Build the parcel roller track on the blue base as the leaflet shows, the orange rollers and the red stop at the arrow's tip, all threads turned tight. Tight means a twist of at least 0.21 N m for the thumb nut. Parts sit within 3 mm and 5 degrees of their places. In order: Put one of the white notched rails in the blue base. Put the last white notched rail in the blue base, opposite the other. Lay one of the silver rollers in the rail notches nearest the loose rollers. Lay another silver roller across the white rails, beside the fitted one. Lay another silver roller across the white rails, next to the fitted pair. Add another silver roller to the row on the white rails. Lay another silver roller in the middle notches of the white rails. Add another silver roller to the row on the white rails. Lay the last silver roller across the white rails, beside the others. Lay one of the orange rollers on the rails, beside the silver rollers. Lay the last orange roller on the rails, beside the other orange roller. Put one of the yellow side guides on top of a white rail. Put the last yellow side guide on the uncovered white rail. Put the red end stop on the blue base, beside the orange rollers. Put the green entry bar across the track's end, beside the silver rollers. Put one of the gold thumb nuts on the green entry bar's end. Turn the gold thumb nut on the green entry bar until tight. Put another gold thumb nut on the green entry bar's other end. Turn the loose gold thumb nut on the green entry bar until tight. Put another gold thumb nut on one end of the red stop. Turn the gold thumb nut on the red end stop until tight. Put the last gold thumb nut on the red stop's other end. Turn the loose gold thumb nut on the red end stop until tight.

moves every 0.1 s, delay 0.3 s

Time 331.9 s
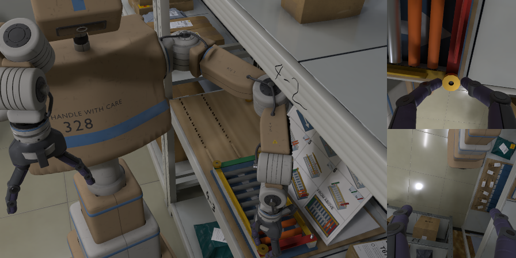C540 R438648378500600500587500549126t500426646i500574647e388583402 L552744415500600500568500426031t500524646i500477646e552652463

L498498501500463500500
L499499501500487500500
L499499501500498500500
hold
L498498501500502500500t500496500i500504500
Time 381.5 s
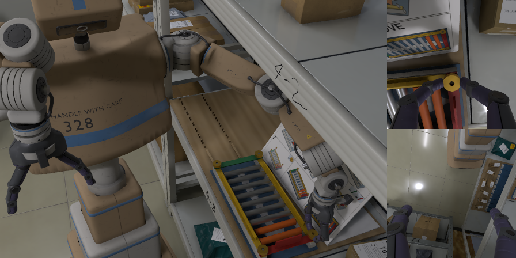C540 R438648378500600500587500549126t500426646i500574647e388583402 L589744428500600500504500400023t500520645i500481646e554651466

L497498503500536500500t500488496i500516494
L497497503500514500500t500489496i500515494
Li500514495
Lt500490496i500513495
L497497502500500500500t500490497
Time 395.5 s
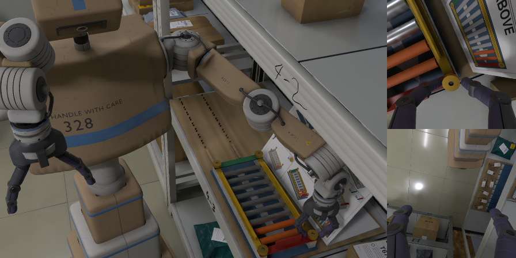C540 R438648378500600500587500549126t500426646i500574647e388583402 L589744428500600500600500497031t500524646i500476646e547659459

hold
hold
L497498502500508500500t500498500i500503500
L497498502500519500500t500490497i500515495
L497497502500537500500t500498499i500504499e507493507
L497497502499552499500t500490497i500516495
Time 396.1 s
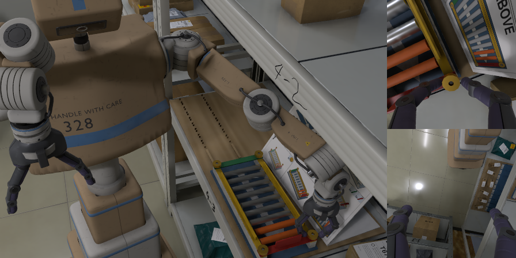C540 R438648378500600500587500549126t500426646i500574647e388583402 L590744428500600501600500492030t500524646i500477646e547658460

L497497502499560499500t500482493i500527488
L497497502500561500500t500479491i500532485
L498497502500562500500i500530486
L498497502500561500500t500481492i500527487e501496500
L498497502500562500500t500483493i500525489e499499499
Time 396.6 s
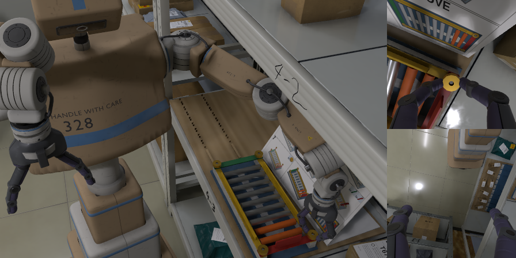C540 R438648378500600500587500549126t500426646i500574647e388583402 L589745428500600500555500417022t500520645i500481645e553652465

L498497502500561500500t500484494i500524490e497502498
L498497502500561500500i500523490e497502498
L498497502500557500500t500485495i500522491
L498497502500537500500
L497497502500514500500t500485495i500521492
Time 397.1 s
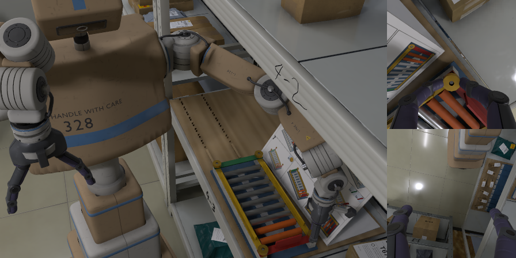C540 R438648378500600500587500549126t500426646i500574647e388583402 L589745428500600500450500414022t500520645i500481646e554651466

Lt500486495i500520492
Lt500487496i500519493
L498497502500498500500t500491497i500514495
L498497502500491500500t500497499i500505499
L498498502500481500500t500501500i500499500
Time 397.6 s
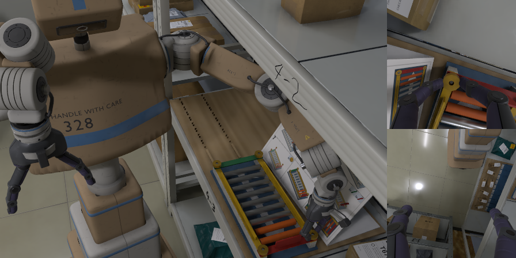C540 R438648378500600500587500549126t500426646i500574647e388583402 L589744428500600500424500435022t500520645i500481646e555649466

L498498501500463499500t500502500i500497500e493512494
L498497501500447499500
L497498502500441500500
L497498502500439500500
L496498502500439500500e483515484
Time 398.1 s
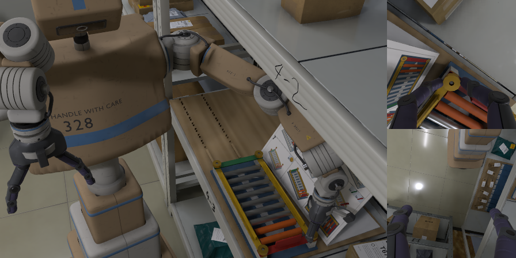C540 R438648378500600500587500549126t500426646i500574647e388583402 L589744428500600500465500406028t500523646i500478646e553652465

L496498503500440500500t500501500i500499500e483513485
L496498502500439500500e490507491
L497497502501439499500e496502497
L497498503500438500500
L497497503500442500500e501499501
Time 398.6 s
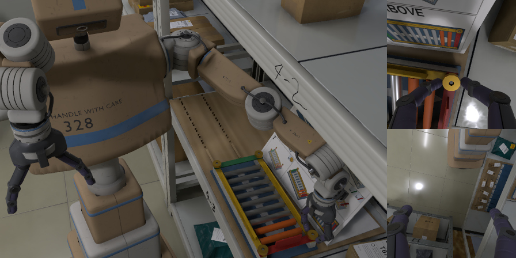C540 R438648378500600500587500549126t500426646i500574647e388583402 L589744428500600500569500427030t500523646i500477646e547658460

L497497502500463500500
L497497502t500501500
hold
hold
hold
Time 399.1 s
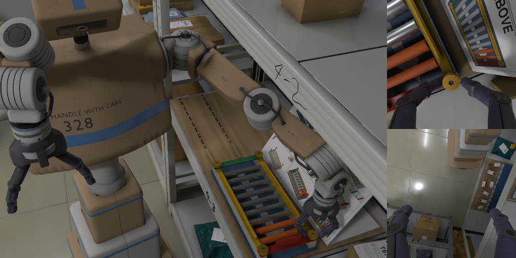C540 R438648378500600500587500549126t500426646i500574647e388583402 L589744428500600500600500496031t500524646i500477646e547658459

L497498503500508500500t500495500i500504500
L497498503500519500500t500494499i500509498
L497498502500537499500t500496500i500503500
L497497502500552499500t500494498i500510497
L497497502500560500500t500488495i500519493
L497498502500561500500t500485494i500523490
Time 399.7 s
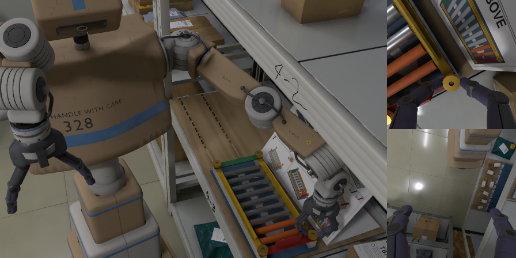C540 R438648378500600500587500549126t500426646i500574647e388583402 L589744428500600501595500469026t500521646i500479646e550656462

L497498502500561500500t500487495i500520492
L497498502500561500500t500486495i500520492e501497501
L497497502500562501500e498500499
L497498502500560501500i500519493e497502498
L497498502500561500500e497503498
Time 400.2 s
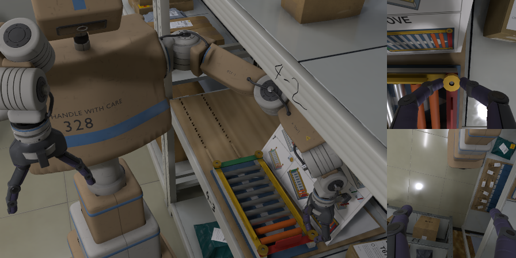C540 R438648378500600500587500549126t500426646i500574647e388583402 L589744428501600501513500401023t500520645i500481646e554651466

L497498502499559500500
L497498503500536500500
L497498503500513500500t500487495i500519493
Lt500488496i500518494
hold
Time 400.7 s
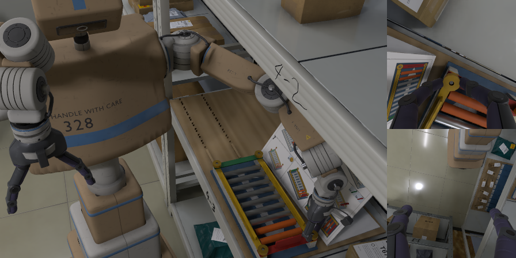C540 R438648378500600500587500549126t500426646i500574647e388583402 L589745428500600500426500433023t500520645i500481646e555649467

L498498502500500500500i500517494
hold
L497498502
hold
L498498501500500500500
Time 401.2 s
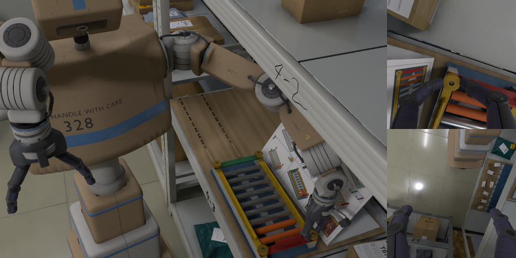C540 R438648378500600500587500549126t500426646i500574647e388583402 L589745428500600499424500436023t500520646i500481646e555649467

hold
hold
hold
L497498502500498500500t500488496i500516494
L497498502500490500500t500494498i500508497
L497498502500480500500t500501500i500500501
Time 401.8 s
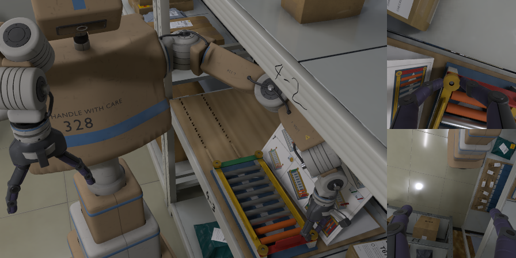C540 R438648378500600500587500549126t500426646i500574647e388583402 L589745428500600500423500436023t500520646i500481646e555650466

L497498502500464500500t500503500i500498500
L498498502500448500500i500498500
L497498502500439500500
L497497502500439500500
L497498502501439500500
